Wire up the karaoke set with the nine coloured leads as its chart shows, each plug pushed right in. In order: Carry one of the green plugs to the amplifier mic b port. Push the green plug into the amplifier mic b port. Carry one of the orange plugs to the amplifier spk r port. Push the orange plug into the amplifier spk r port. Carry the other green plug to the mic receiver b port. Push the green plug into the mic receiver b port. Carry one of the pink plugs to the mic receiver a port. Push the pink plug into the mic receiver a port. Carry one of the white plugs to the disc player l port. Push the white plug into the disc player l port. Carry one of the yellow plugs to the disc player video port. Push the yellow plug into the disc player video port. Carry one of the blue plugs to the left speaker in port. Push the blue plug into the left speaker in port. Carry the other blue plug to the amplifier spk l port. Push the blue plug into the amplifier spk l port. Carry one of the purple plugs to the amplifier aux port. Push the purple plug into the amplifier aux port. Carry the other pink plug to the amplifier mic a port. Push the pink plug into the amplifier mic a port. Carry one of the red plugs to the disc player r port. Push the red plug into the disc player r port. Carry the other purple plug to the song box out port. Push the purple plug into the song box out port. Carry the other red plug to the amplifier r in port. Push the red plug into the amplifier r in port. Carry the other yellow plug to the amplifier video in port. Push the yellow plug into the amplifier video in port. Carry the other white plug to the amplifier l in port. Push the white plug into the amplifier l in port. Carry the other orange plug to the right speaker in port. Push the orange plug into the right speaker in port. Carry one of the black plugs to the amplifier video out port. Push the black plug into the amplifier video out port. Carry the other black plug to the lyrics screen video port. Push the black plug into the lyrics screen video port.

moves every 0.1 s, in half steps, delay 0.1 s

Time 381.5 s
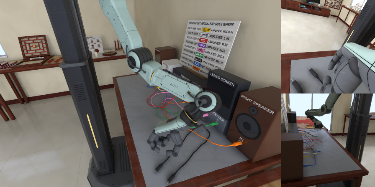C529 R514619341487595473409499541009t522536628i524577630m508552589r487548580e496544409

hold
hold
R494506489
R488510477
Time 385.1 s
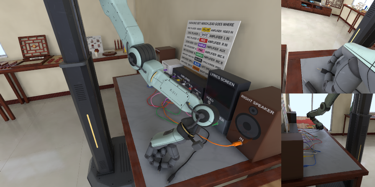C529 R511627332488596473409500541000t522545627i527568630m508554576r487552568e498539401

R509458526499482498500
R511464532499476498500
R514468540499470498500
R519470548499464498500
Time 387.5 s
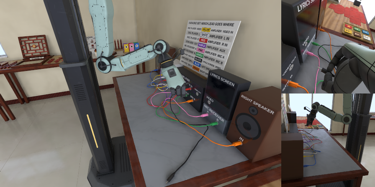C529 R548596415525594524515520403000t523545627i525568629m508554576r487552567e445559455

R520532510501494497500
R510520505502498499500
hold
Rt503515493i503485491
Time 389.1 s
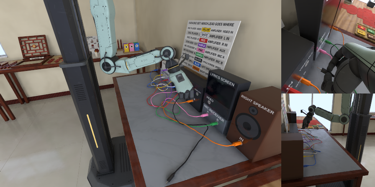C529 R558603419522593528526522406000t524544628i525568629m508554575r486552567e451560453

R522502507499496498500
R521502505
R520500503
R518500502
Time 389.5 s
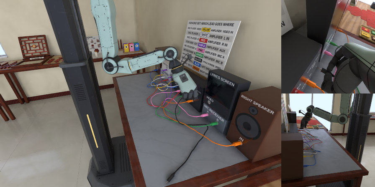C529 R562604420521593528529522407000t524544628i525568629m508554575r486552567e454560452

R511500502
R508500504
R508498504
R507498502
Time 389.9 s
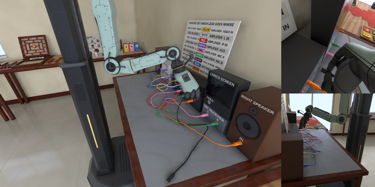C529 R565604421522593528529522407000t524544628i525568629m508554575r486552567e457560451

R507498502
R510500503t502508497i502491495r500499500
R510500503t502510496i502489494m500500501
R507500502501500497500t502512495i502487493
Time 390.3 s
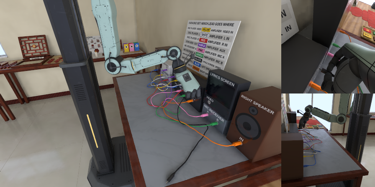C529 R566604421522593528529522407000t524544628i525568630m508554575r486552567e458560451

Rt502514494i502485491
R503500501500500500500t503516493i503484490
Rt503517491i503482488
R505498502i502481487
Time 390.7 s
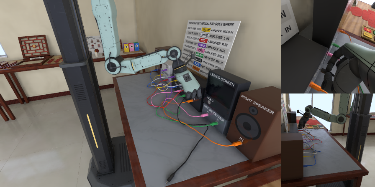C529 R567604421522593529529522407000t523545628i526569630m508554576r486552567e458560451

Rt503514493i502484490
Rt502505498i502494497
Rt501500500i502500500
Rt500499500i501501500
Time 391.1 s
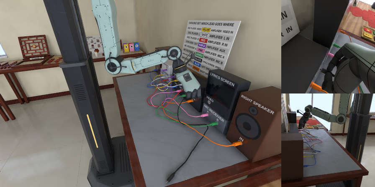C529 R567604421522593529529522407000t523545628i525569630m508554576r486552567e459560451

Rt500499500i500501500
Rt500499500i500501500
Rt500497500i500503500
Rt500494500i499506500m500499503r500499503
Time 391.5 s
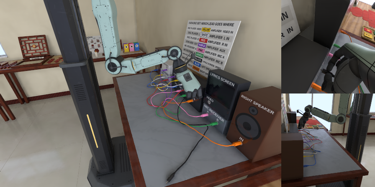C529 R567604421522593529529522407000t523543628i526570631m508554576r486552567e459560451

Rt500494500m500499507r501497507
Rt500496500i498502500m500500507r501497509
Rt500499500m500500507r500498508
Rm500500507r500500505
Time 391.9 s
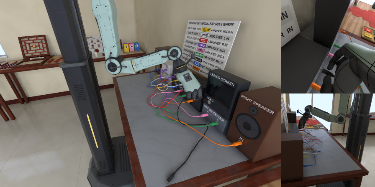C529 R567604421522593529529522407008t523537628i524575631m508553583r487548575e459560451

Rr500500503
R493502498501508497500
R486504496502518495500m500500501r500500501
R482504496502522493500
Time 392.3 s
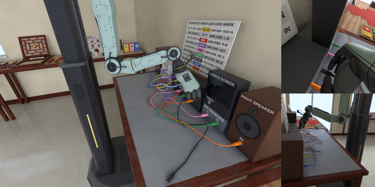C529 R566604421525593528525522406007t522537628i524575630m508553589r487548579e458560451

R483502495500520494500
R491502499501514496500
hold
hold
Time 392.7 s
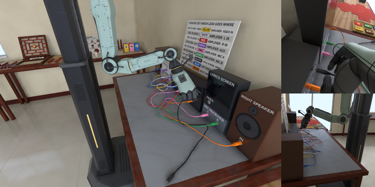C529 R564605420532591525514522403007t522537628i524575630m508552589r487548579e454560452

R500500500
Ri500499500
Rt500504500i501495500
hold
Ri501495500
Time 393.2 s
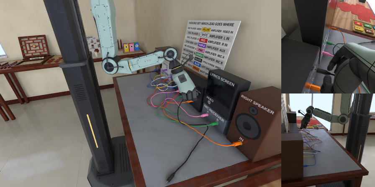C529 R564605420532591525514522403004t523539628i524572631m508552589r487548579e454560452

Rt500502500i500495500
Rt500502500i500495500
Rt500503500i500495500
Rt500501499i500498499
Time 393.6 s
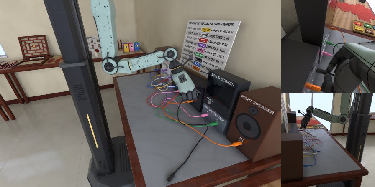C529 R564605420532591525514522403000t522542629i525567631m508552589r487548579e454560452

Rt500506497i501494496m500500497r500500497
Rt501510495i502491494m500500496r500500496
Rt502510495i502491494
R504498501t502510496i502491496m500500496r500500497
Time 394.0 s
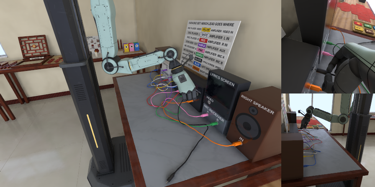C529 R564605420532591525514522403000t522543628i525564629m508553586r487548576e454560452

R510498503t501508496i501492497m500500496r500500497
R513496506t502510495i502490495m500500496r500500497
R517496507t502513494i502488494m500500496r500501497
R520496508t503515492i503486492m500500496r500501497
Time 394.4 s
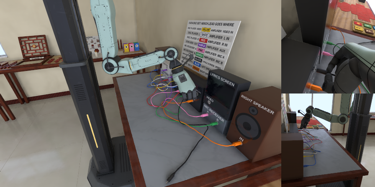C529 R564604420532591525513522403000t521544628i526565630m508553581r487548573e455560451

R522496509t503517491i502484491r500501497
R520496510t504519489i503482489m500501497r500501497
R523494511i504481489
Rt505519489r500501498
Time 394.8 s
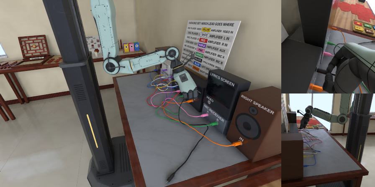C529 R566604421532591525513522403000t520545628i525565630m508553577r487550569e456560451

Ri504480488r500502499
R515498505
R506502500
R504502501
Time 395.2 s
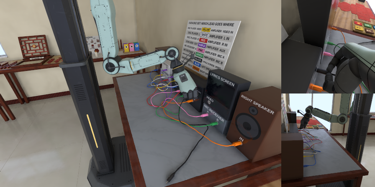C529 R565604421532591525513522403000t520545629i525565630m508554576r487552567e456560451

hold
hold
R500500500500500500500
hold
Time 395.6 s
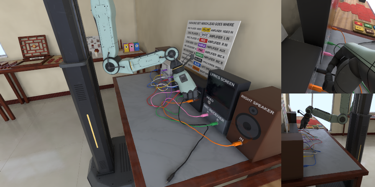C529 R565605421532591525513522403000t521545629i525564630m508554576r487552567e455560451

hold
hold
Rt504520488
Rt503517490i503484490m500500501r500499501
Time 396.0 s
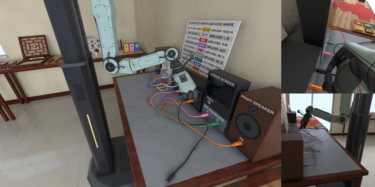C529 R565605420532591525513522403000t521545629i525564630m508554576r487552567e455560451

Rt502507496i501496496m500499506r500498505
Rt501495499i499508500m500499511r500497509
Rt501492500i498512500m499501509r500500508
Rt501491500i498513501m499500507r500499507
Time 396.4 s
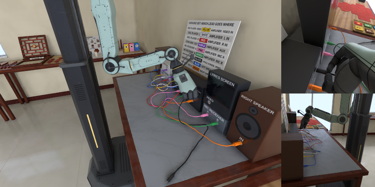C529 R565605421532591525513522403000t522543628i525568630m508552584r487549574e455560451

Ri499507501m500500503
Rt500498500i500501500
Rm500500501
R490494497t500501500i500499500
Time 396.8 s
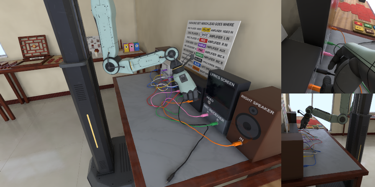C529 R565605420532591525513522403010t522536628i524577631m508553589r487549579e455560451

R471484491
R453476474498510501500
R440474455496522501500
R444480437496536501500
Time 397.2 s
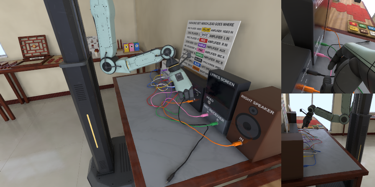C529 R558601416533592523508521403009t522536628i524577631m508553589r487549579e451560452

R456492422494550502500
R466498415492558503500
R469500411493560505500
R470500415494558506500
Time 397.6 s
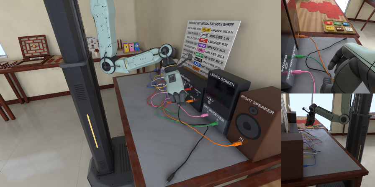C529 R548599398538592506471518406009t522537628i524577631m508553589r487549579e451560453

R473498423494554506500
R476498432494548506500
R479498441496540506500
R483498453497532503500
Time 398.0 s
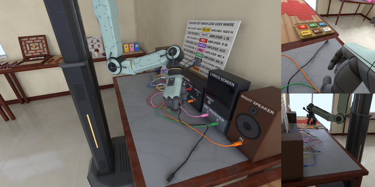C529 R542598381533594489437513423009t522537628i524577631m508553589r487549579e461560450

R487498464497526503500
R492500477497516503500
hold
hold
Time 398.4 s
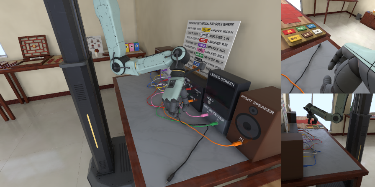C529 R539598374530594482426511434009t522537628i524577631m508553589r487549579e468560446

hold
hold
R500502500
R500512500e502512499
R500528500e502528499
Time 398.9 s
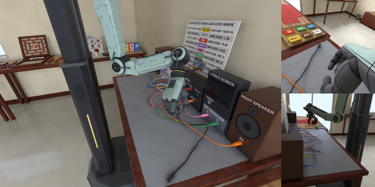C529 R539598374529594482425511434009t522537628i524577631m508553589r487549579e468560446

R500540500e502538499
R500544500e500540500
R500542500e500540500
R500530500e504538499
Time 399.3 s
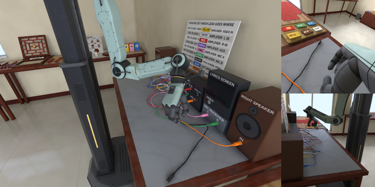C529 R539607374529594482425511434009t522537628i524577631m508553589r487549579e468568446

R500514500e504522499
R500502500
hold
hold
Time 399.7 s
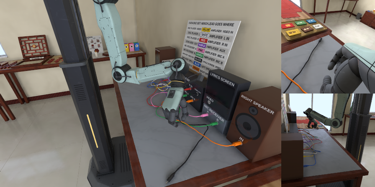C529 R539611374529594482426511434009t522537628i524577631m508553589r487549579e468573446

hold
R494500483501512502500
R486498465499526503500
R481500445499536504500
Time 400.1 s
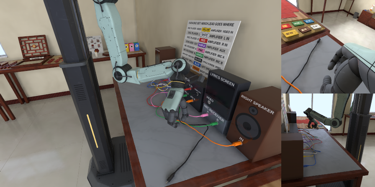C529 R538611371528594480421510439009t522537628i524577631m508553589r487549579e469572445

R476504432499542504500
R474508420498542505500
R473516412497540503500
R476522407496532501500
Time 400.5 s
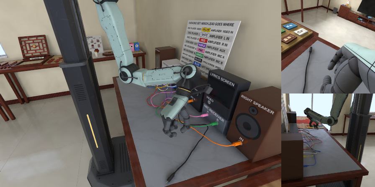C529 R532612355517594472406507466009t522537628i524577631m508553589r487549579e479570437

R478522408494526500500
R478512419495532504500
R477500434500540506500
R481490458502544506500
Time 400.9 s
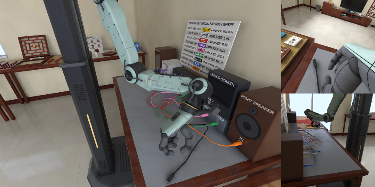C529 R526616336508594467401505491009t522537628i524577631m508553589r487549579e489565423

R485488480505542507500
R487498492506536506500
R490510497505530502500
R493520498504518501500
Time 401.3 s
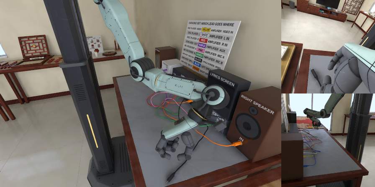C529 R522615331494595470402500521009t522537628i524577631m508553589r487549579e498556410

R496524499503508501500
R500516500
R501506502
hold
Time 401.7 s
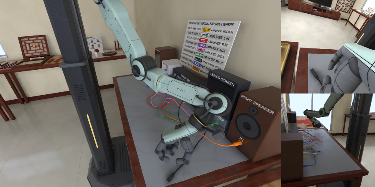C529 R522619331491595471404500528009t522537628i524577631m508553589r487549579e500553406

hold
hold
R498504488
R495508474
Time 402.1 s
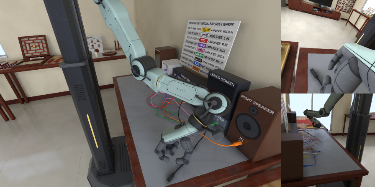C529 R521620331492595471404500527009t522537628i524577631m508553589r487549579e500553406

R493512468
R491518469
R493522475499502498500
R497522484
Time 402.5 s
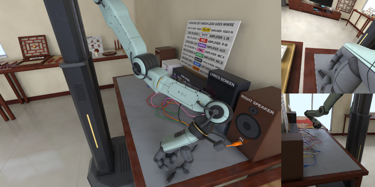C529 R520623324491596472404500528009t522537628i524577631m508553589r487549579e502549401

R499520492500500500500
R499520496
R499516498
R500512500
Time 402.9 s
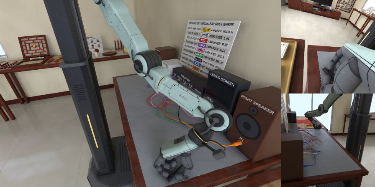C529 R519628322491596472404500528009t522537628i524577631m508553589r487549579e504545397

hold
hold
Ri500498500
R500504500t500503500i501495500
R500506500
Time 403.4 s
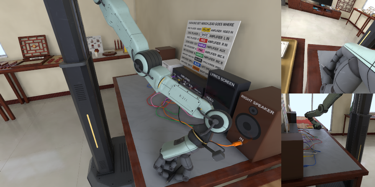C529 R519629322492596472404500528008t523537628i524576630m508553589r487549579e504545396

R498508501i500495501
R498510501t499502501i500496500
Ri500496500
R499508503t499502501i500496501
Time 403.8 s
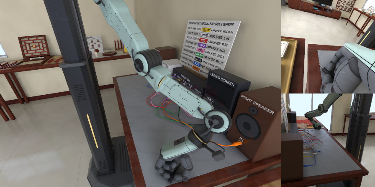C529 R520629322492595471404500528003t523539628i524570630m508553589r487549579e505544396

Rt500501500i500498499
R498506501t501509496i502492495m500500497r500500498
Rt502516492i503486491m500500496r500500496
Rt502517492i503484491
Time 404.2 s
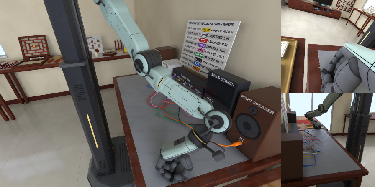C529 R520629322492596472404500528001t523540628i525568630m508553589r487549579e505544396

R499504503t502517492i503484491m500500496r500500497
R499506503m500500496r500500497
Rt502518492i503484491m500500496r500500497
Rm500500496r500501497
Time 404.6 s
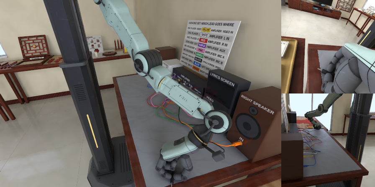C529 R520629322492596472404500528000t522543627i525566629m508553583r487549574e505544396

Rm500500496r500501497
hold
R500498500m500501497r500501497
R501486502500498500500
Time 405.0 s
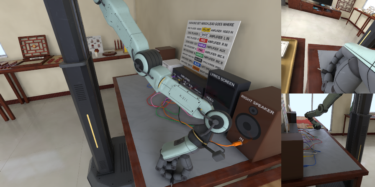C529 R520629322492596472404500528000t522543627i525566629m508553578r487550571e505544396

R500474506500496500500t503515492m500501498r500501498
R503462514500492500500t503512494i503487493r500501498
R507452519500486500500t503515492i503485491
R512454528501478502500t503517491i503483489
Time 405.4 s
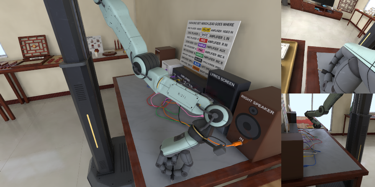C529 R520624323493596472403500525000t522543627i525566630m508554576r487551568e502549400

R519462536501470502500
R522466543498464501500t503519490i503481489
R522468552498458501500
R527470558500452500500
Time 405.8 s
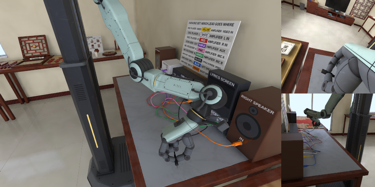C529 R524614331499596471400500503000t522543628i525566630m508554576r487551567e496559413

R531474563500446500500
R531476565500442500500
R533476565500442500500
R534474567498442501500
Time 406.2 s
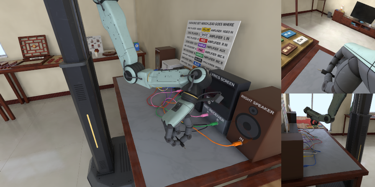C529 R530609343509596472405500469000t522543628i525566631m508554576r487551567e486567429

R534476567500442500500
R534476567500442500500
R534474567499442498500
R534474567501442497500
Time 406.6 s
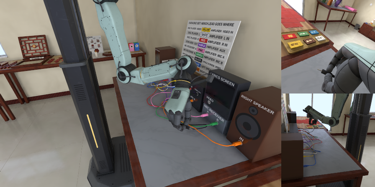C529 R539602360521596480432499427000t522543628i525566631m508554576r487551567e475571441

R534474567502442499500
R536474566500442500500
R535474564501442497500
R535478564501442497500
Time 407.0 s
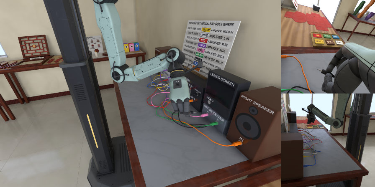C529 R547596375527596491470499405000t522543628i525566631m508554576r487551567e465573448

R539488563502446499500
R543502557502454499500
R542522542501466497500
R535538528501478497500
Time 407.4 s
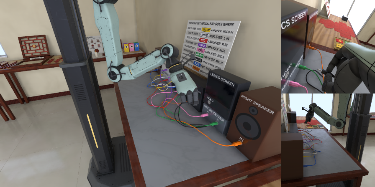C529 R554593388529596502506500400000t522543628i525566631m508554576r487551567e460573450

R525538517
R518530509502496499500
R510516505t504518491i503484490
R503506501t504513494i503488493m500500499r500501499
